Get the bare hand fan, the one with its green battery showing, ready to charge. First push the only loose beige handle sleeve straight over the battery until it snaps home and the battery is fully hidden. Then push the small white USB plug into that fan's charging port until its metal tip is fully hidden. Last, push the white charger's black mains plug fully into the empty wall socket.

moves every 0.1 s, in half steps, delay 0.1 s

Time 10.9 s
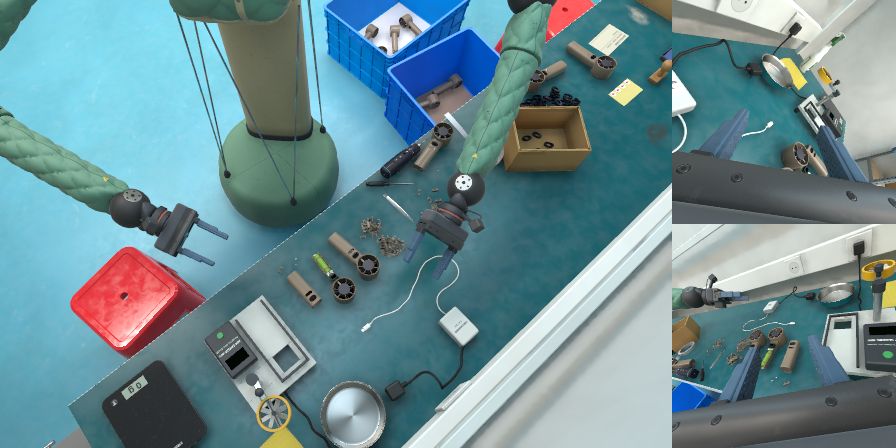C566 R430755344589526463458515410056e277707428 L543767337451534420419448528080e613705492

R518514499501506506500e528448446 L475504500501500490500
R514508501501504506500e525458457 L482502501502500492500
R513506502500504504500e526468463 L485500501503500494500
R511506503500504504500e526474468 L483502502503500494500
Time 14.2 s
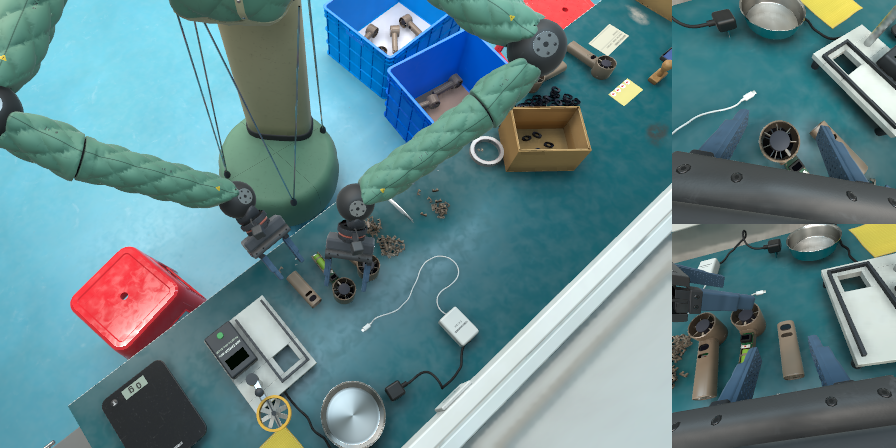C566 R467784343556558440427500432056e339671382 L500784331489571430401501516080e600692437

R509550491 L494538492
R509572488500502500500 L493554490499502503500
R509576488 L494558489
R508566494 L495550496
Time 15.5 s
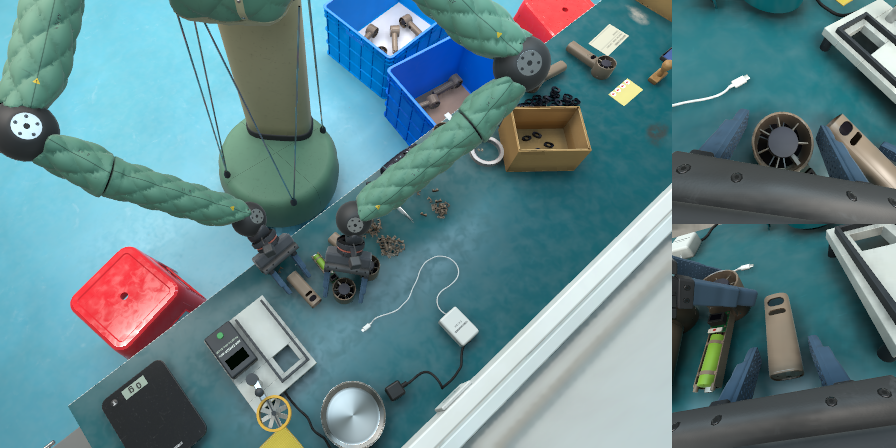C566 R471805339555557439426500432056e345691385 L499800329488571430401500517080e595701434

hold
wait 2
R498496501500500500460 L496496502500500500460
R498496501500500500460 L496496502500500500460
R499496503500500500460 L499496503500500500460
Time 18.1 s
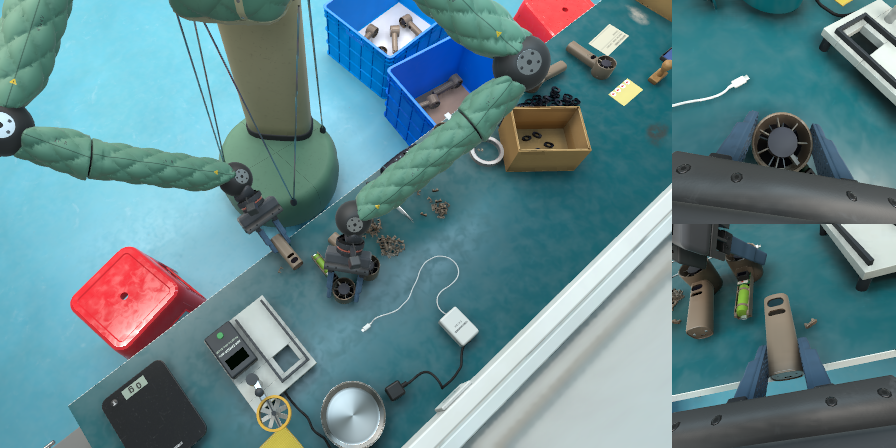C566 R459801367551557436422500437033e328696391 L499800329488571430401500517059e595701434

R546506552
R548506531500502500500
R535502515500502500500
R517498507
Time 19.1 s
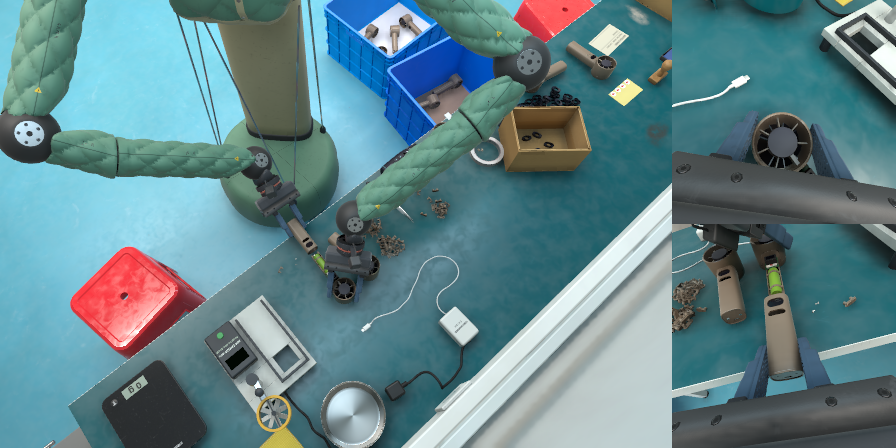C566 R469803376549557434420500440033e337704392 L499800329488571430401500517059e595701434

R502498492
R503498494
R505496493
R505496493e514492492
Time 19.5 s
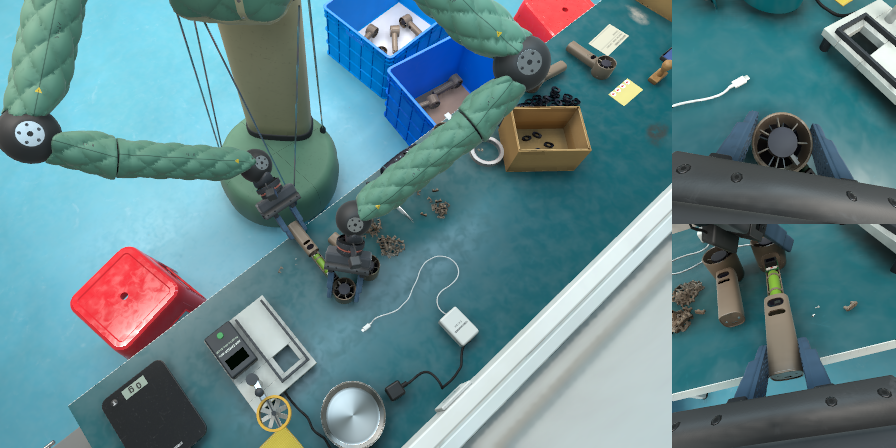C566 R469803374550557434420500439033e338704391 L499800329488571430401500517059e595701434

R505498493
R505498493
R503496494
hold
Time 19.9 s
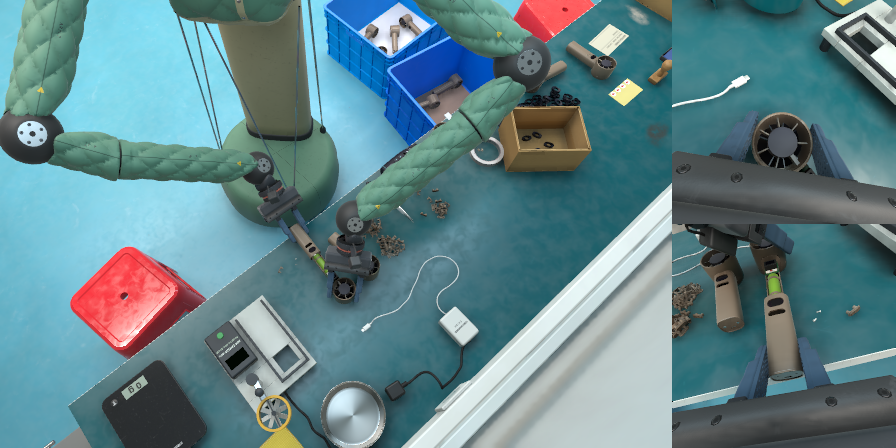C566 R471804372550557434420500440033e340703390 L499800329488571430401500517059e595701434

hold
R499496503
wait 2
R511496487
R522496470
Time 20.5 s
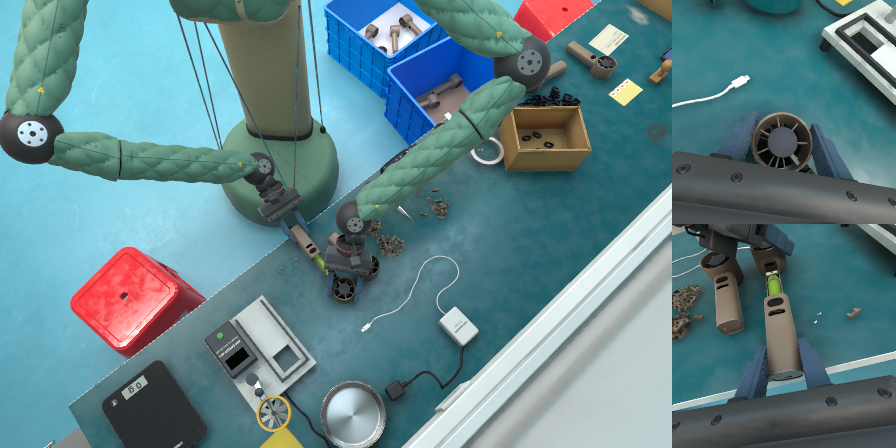C566 R471803372550557434420500439033e341703390 L499800329488571430401500517059e595701434

R534498454
R541498446 L499498503
R541496446
R535494452
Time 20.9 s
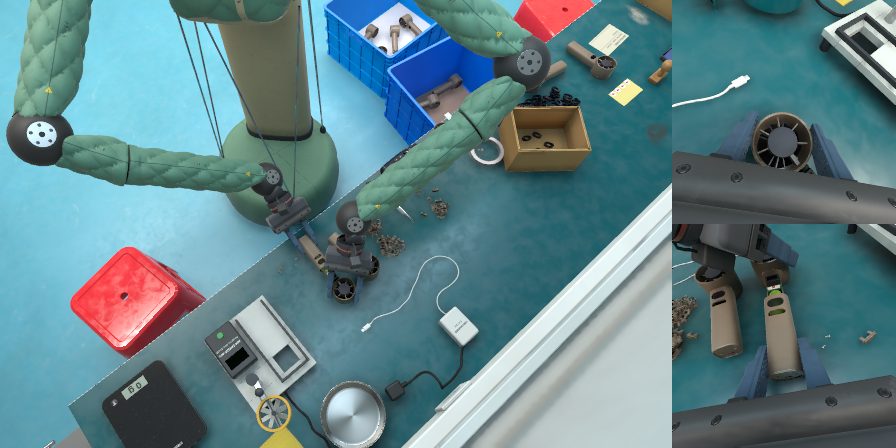C566 R478804363550557434421500439033e346702389 L499800329488571430401500517059e595701434

R529496462
R522494470
R521494468
R524494464
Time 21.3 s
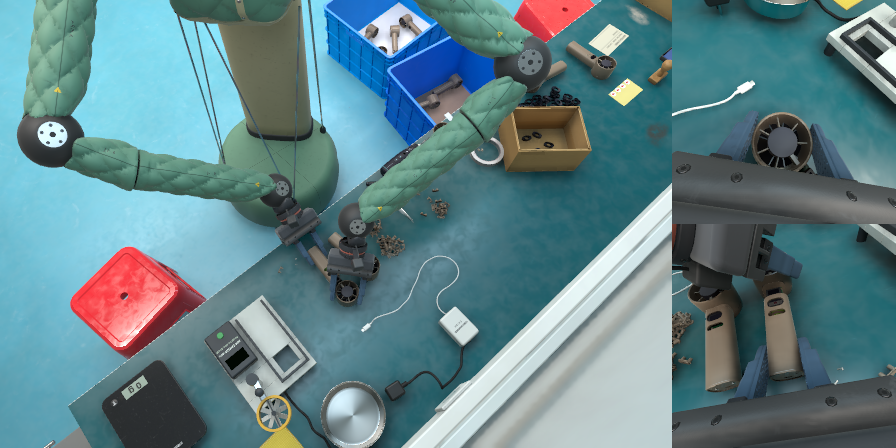C566 R483804356550557435421500439033e352701388 L501800327489570429401501516059e595701434

R524492464
R516496480
R509496488
hold
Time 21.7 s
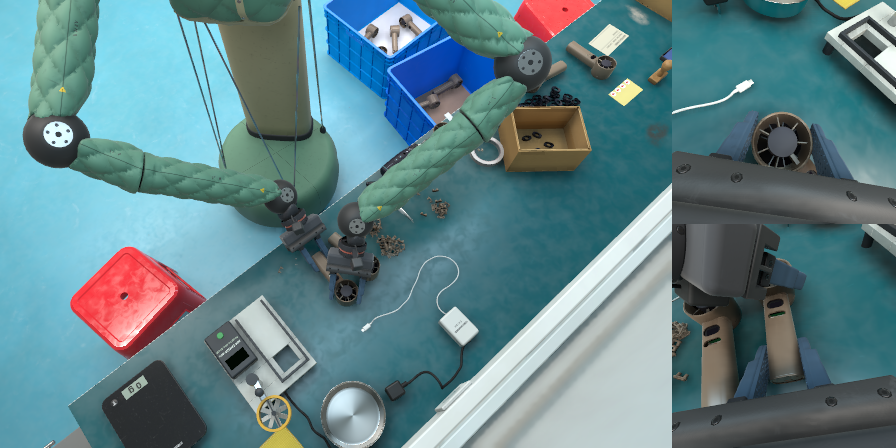C566 R487804352550557435421499439033e355700387 L501800327489570430401501517059e595701434

R506494490
hold
R504494491
R499494498 L485500515
R491494509e503502501
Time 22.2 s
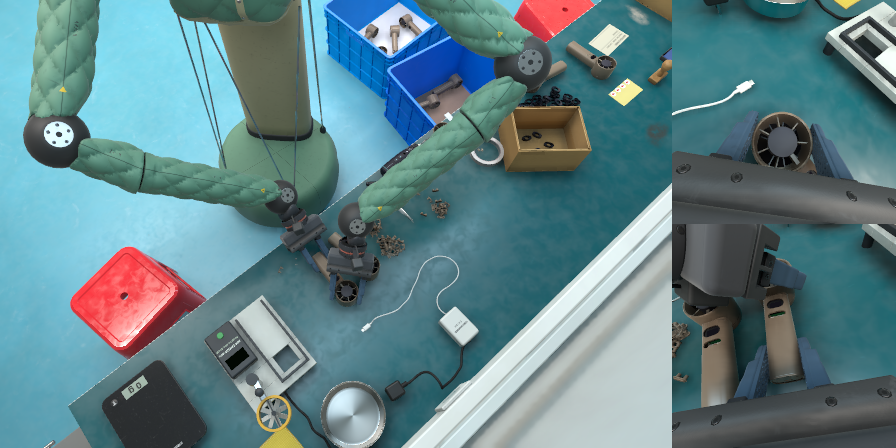C566 R487804352550557435421500439033e355700387 L501800327489570430401501517059e595701434

R486494517
R485496519
R489496517
hold
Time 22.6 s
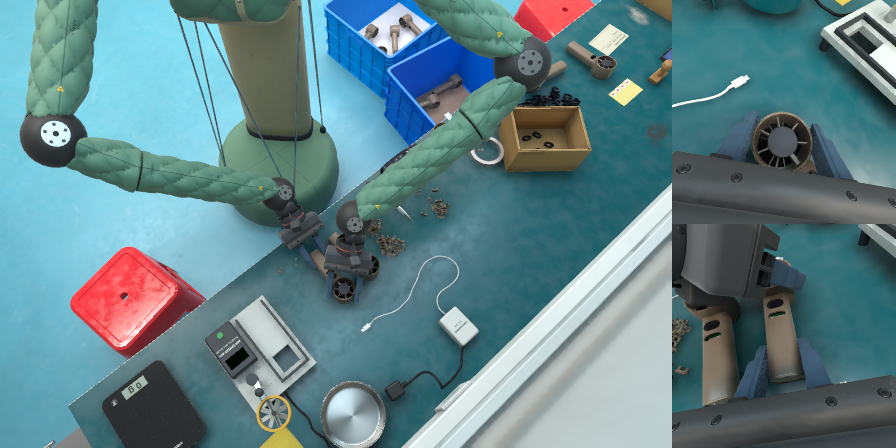C566 R485803354549558435420499439033e354700387 L499800329488571430401500517059e595701434

hold
hold
R494496510
R488496516
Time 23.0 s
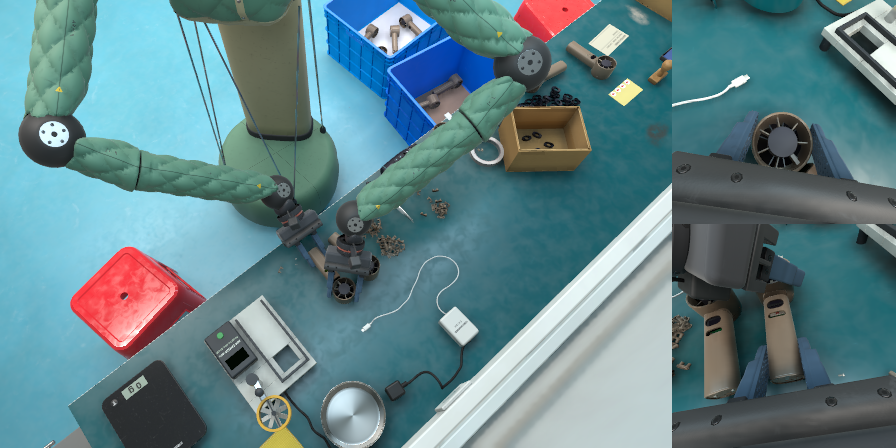C566 R484804355549557434420500440033e352700387 L499800329488571431401499517059e595701434

R491496512
hold
R505496493
R514496483
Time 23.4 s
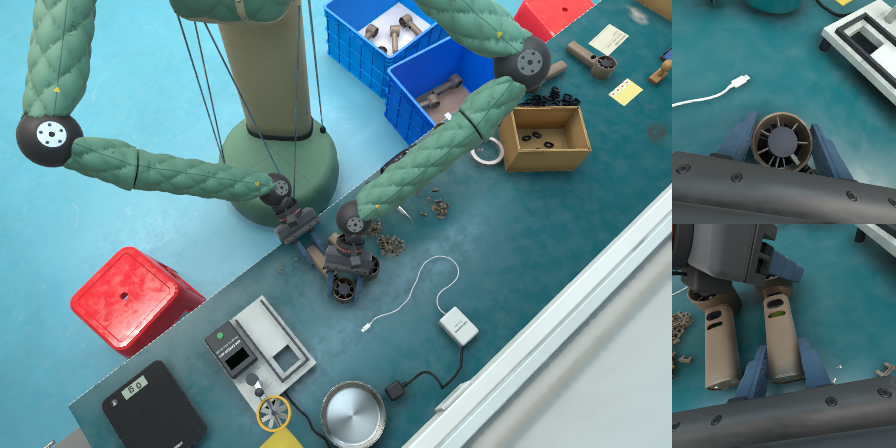C566 R483804356550557434420500439033e352701387 L499800329488571430401499517059e595701434

R516496480
R514496483
R510496485
R513496482
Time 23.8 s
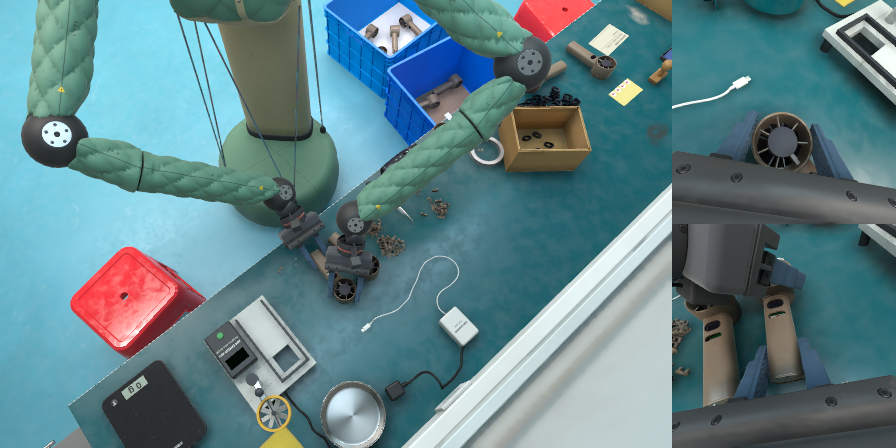C566 R485804353549557434420500440033e354701387 L500800328488570430401500517059e595701434

R514496479
R514496479
hold
R510496485
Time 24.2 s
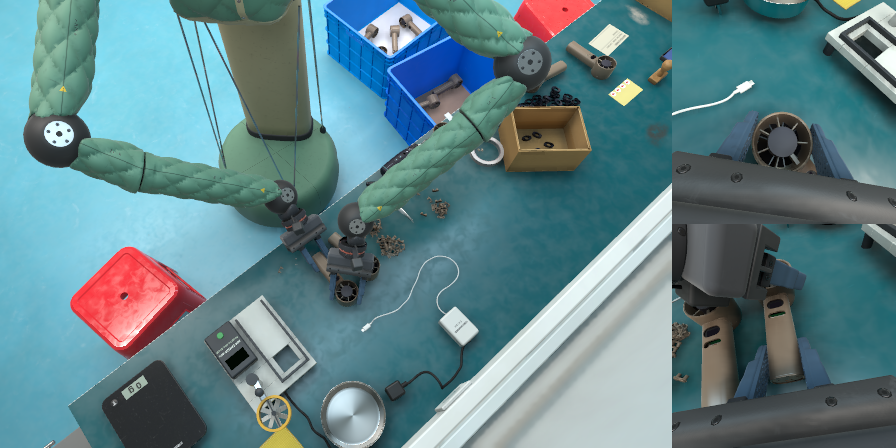C566 R487804351550557435421500439033e355700387 L501800327489570429401501516059e595701434

hold
hold
R502496495
R496496505
R491496512
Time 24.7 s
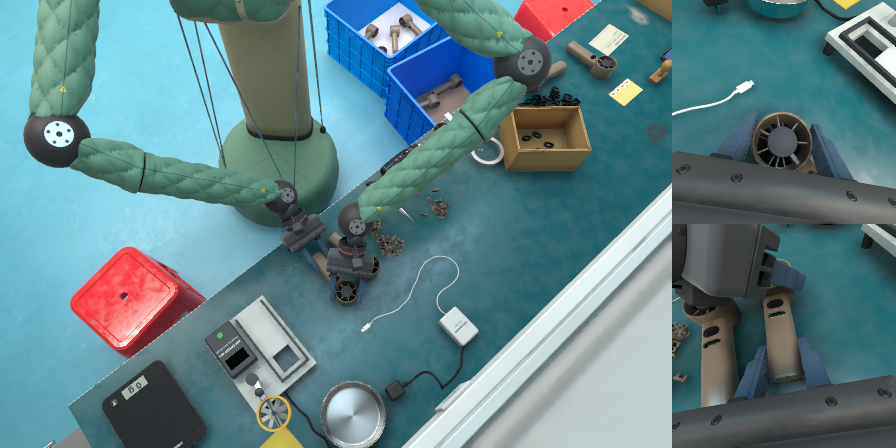C566 R486804352550557435421500439033e355700387 L500800327489570430401501517059e595701434

R488496516
R489496513
hold
hold
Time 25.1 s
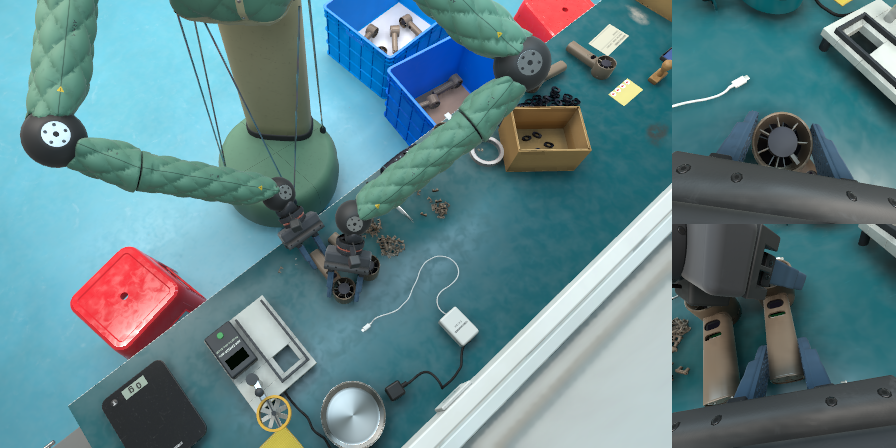C566 R485803353549558435420499439033e354700387 L499800329488570430401500517059e595701434

hold
R498496501500500500500 L498496501500500500500
hold
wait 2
R497498504500500500523 L497496504500500500517
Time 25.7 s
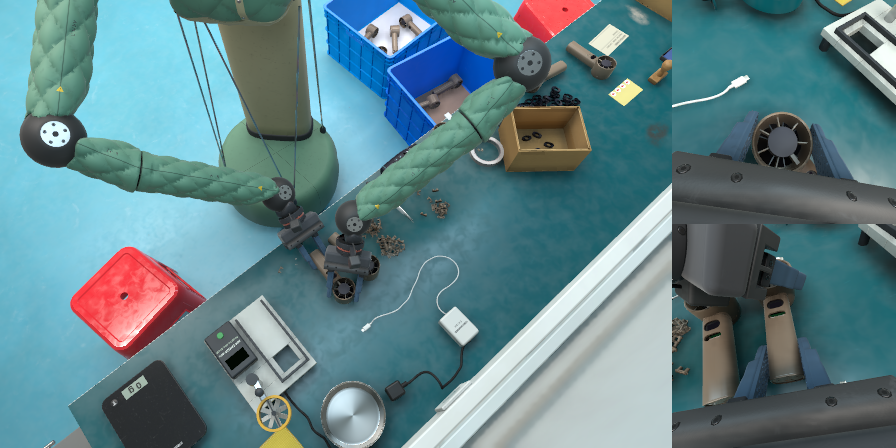C566 R485803353549558435420499439033e354700387 L499800329488571430401500517059e595701434

hold
L499496503
hold
R498496501
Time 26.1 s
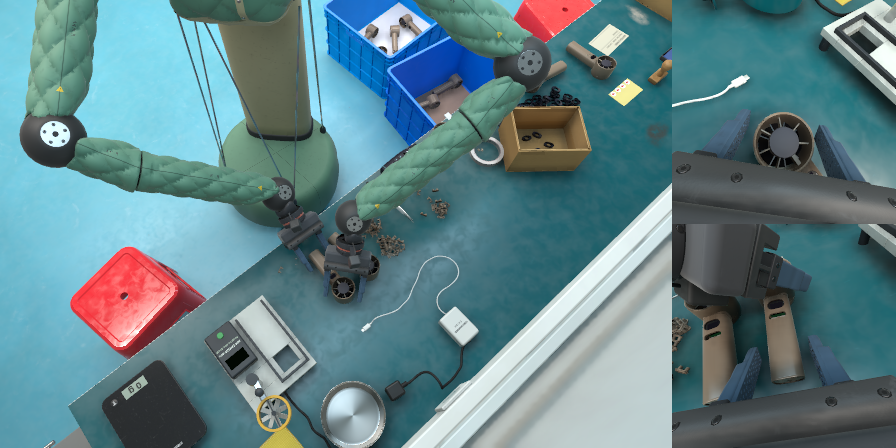C566 R485804354549558435420500439056e353700387 L499800329488571430401500517076e595701434

R496478505499500498500 L498484501
R494454510 L500466500
R498440505498490501500 L504450495500506500500
R509438495499478503500 L511446492498514501500
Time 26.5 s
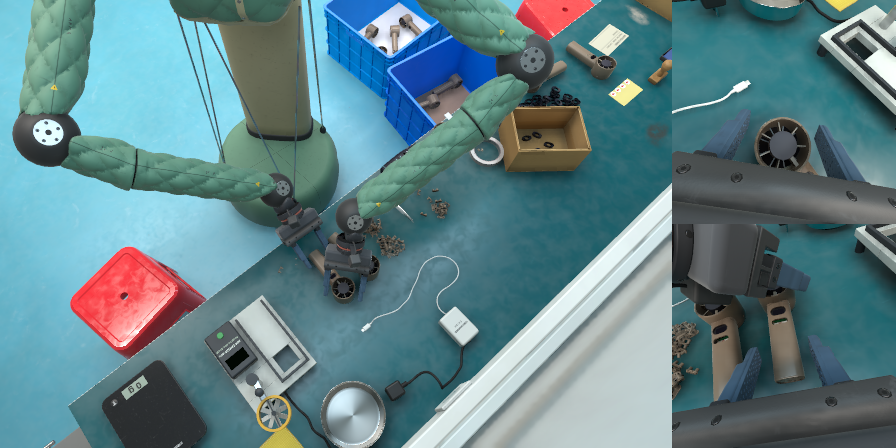C566 R484798355550557435421500439056e352698386 L499796329488571430401500517076e595699435

R517454482500470504500 L518458483498520501500
R522476477500466504500 L521478480499526503500
R525488475500464504500 L524490478498530501500
R525492475501464506500 L523494479498530501500
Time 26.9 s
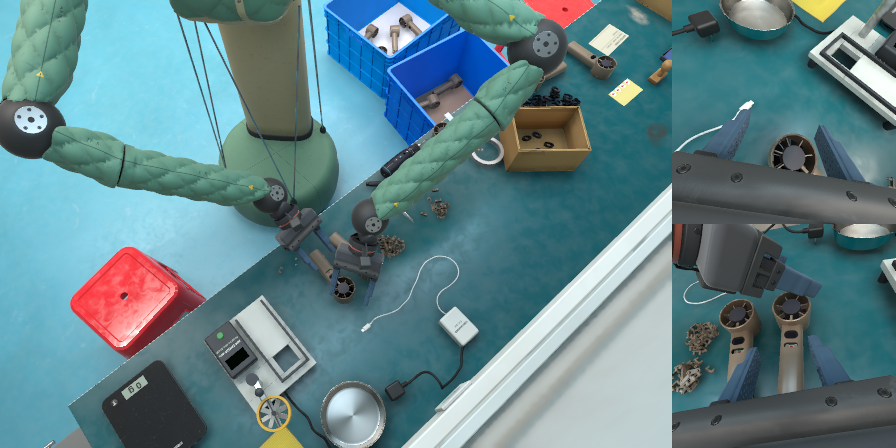C566 R489790350563559449439497421056e352683382 L504789324474570433407499536076e600690436

R523492476501464506500 L522496481498528501500
R519492476503466505500 L524494481498528501500
R518492479502468504500 L521496484500526500500
R516492483500472504500 L517494484500524500500
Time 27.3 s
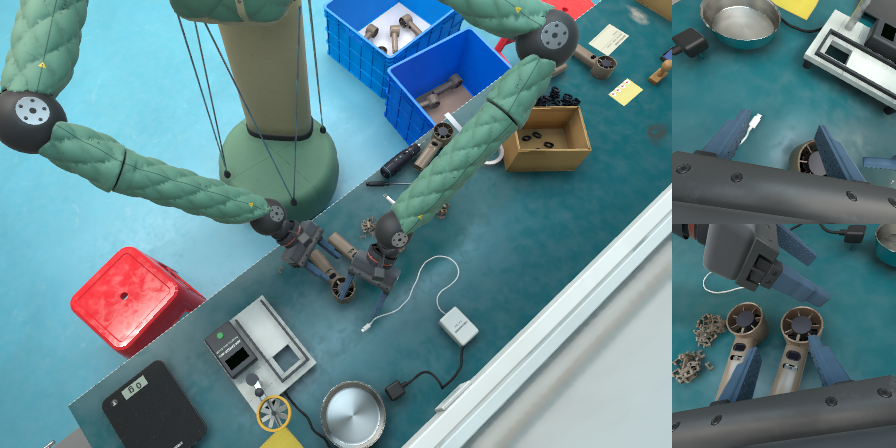C566 R494789344571562467461496408056e358674380 L509789319460569439416499554076e601680433

R512494484500476504500 L514496488498520501500
R512492484500478504500 L512496489498518501500
R511494487502478504500 L513500491500518500500
R511494487501478502500 L514496488500518500500
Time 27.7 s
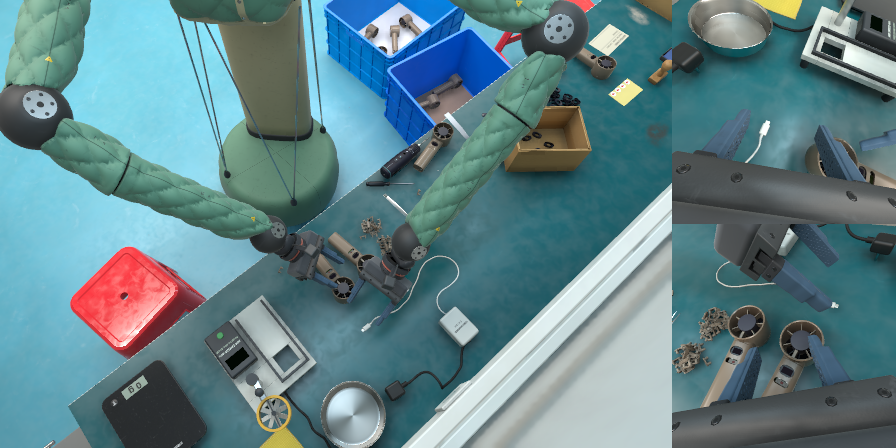C566 R497789341573565479476495403056e363671379 L512789317452568444424499565076e598672427

R514494483499476503500 L517502489500518500500
R516494483500472504500 L518512488498520501500
R516492483500472504500 L514524492500516500500
R513492486500476504500 L505532497e463520461
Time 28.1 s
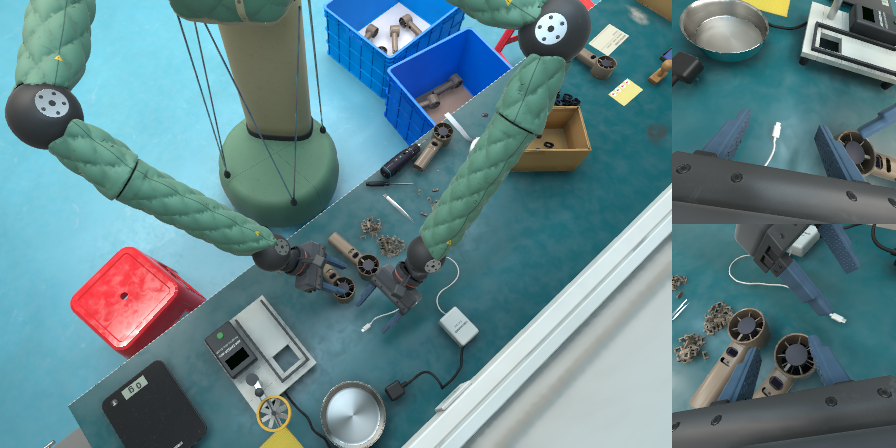C566 R501788336574567495498495400056e370670379 L517792313444567451434499575076e589657413

R505494493499486503500 L499524503e481534481
L499512507e486526487
R499496503
hold
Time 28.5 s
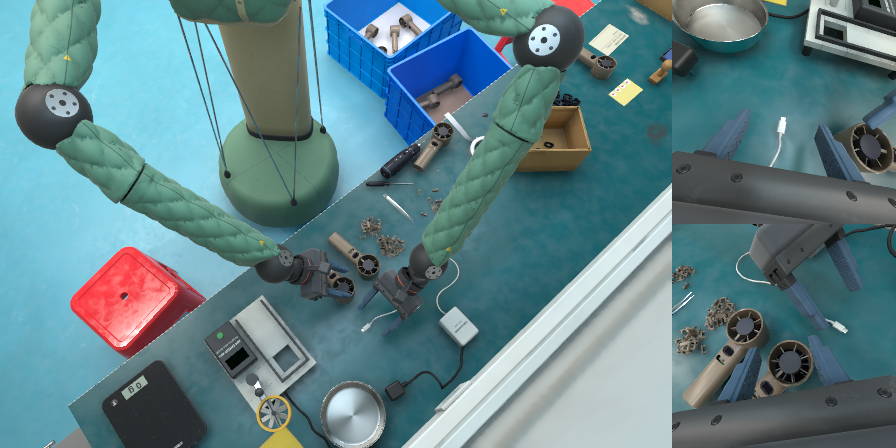C566 R502788335574568500504495400056e372670379 L517795313444567452435499576076e588661413

L496496502
hold
R500500500500500500519 L498500501500500500460
R504506500 L496508500500500500460
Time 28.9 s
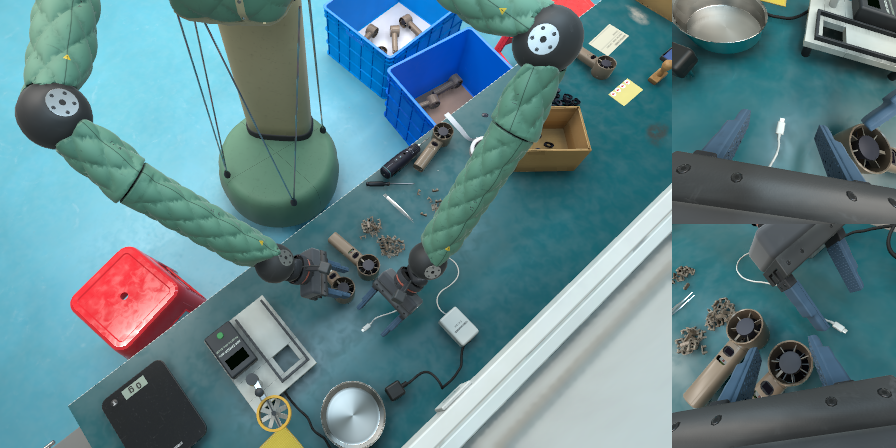C566 R502788335574568500504495400056e372670379 L516795313444567452434499576076e588661413

R511516499501500502500 L493516499498500501460
R513526500 L492522498e480540484
R511532499 L492526498497502499465e481546485
R505532502 L490526499
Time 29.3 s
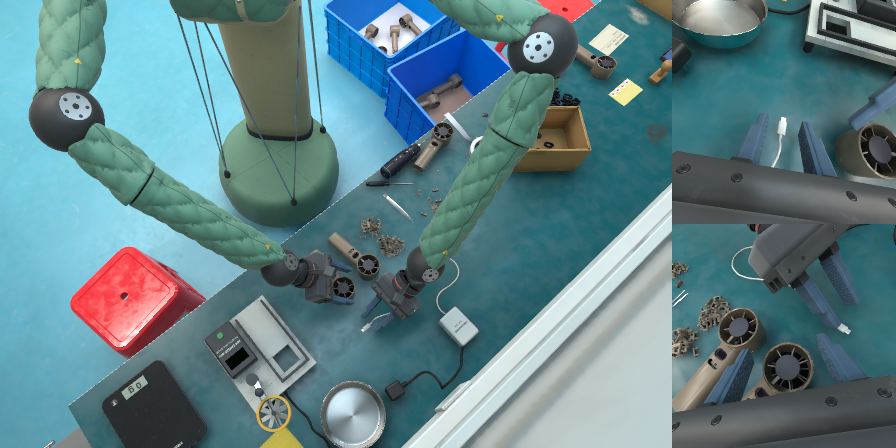C566 R504793334573568500504496400075e376673380 L515800312443567452435499576036e588665412

R501530502 L493524499
R499520503 L496514500
R498514501 L497510504
L499502503
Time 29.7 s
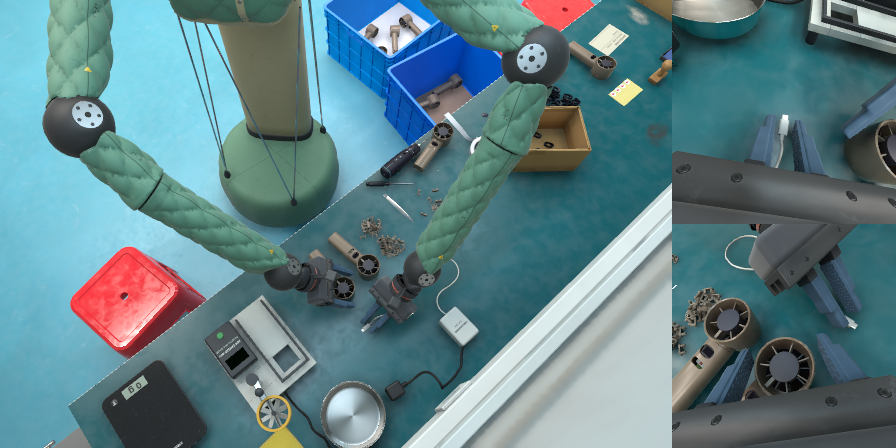C566 R505800334573568500504496400075e378681381 L514805312443567452435500576020e586672412

L498498501
R499496503
hold
hold
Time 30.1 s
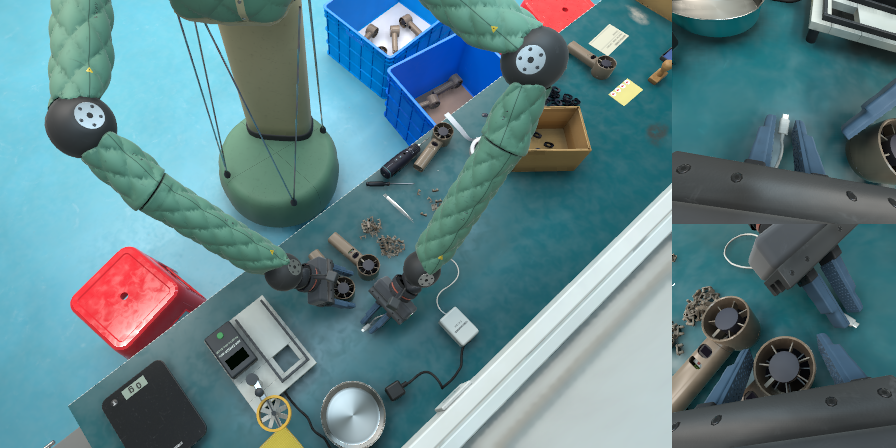C566 R505800334573568500504496400075e378681381 L514805312443567452435500576020e586672412

hold
R496496502
hold
R497494504
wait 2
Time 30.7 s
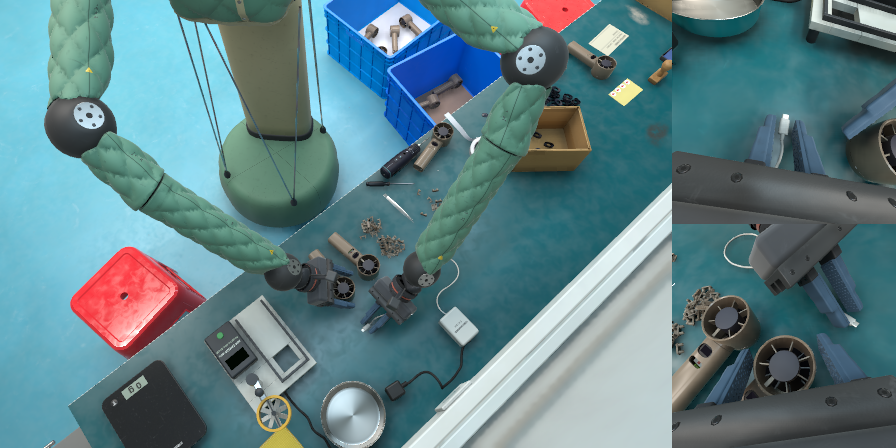C566 R505800334573568500504496400075e377681381 L514805311443567452435500576020e586672412

R499498503500500500460 L499496503500500500479
R499498503500500500460
R499496503500500500460
R496496502500500500460
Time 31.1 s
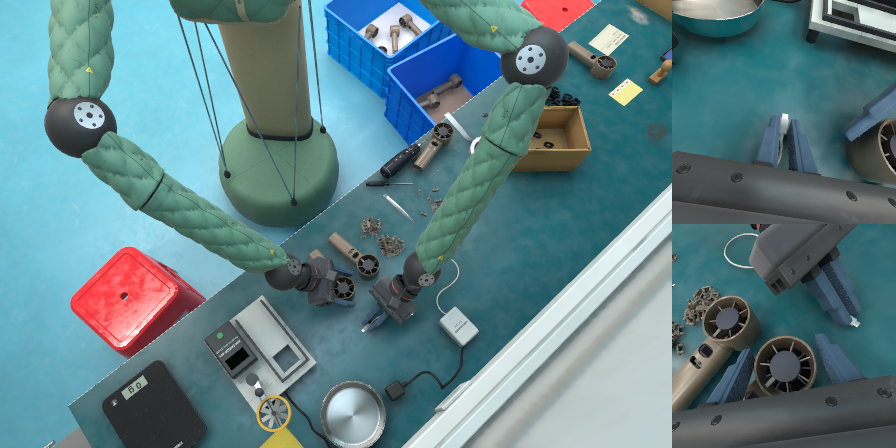C566 R505800334573568500504496400059e378681381 L514805312443567452435500576011e586672412

R496496502500500500490
R498496501500500500490
R499496503500500500490
hold
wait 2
